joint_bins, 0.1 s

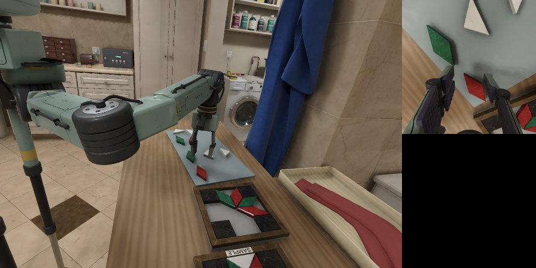R joints 62 94 -80 108 97 -98 -12, 697 -66 73, 0 0 -100, 85 -53 0, 47. Torso joints 614. Base. Camera 468 -664 422, 31 86 -40, 95 -30 10

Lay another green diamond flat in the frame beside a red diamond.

124 127 128 133 127 128 131 101 128 128 128 128
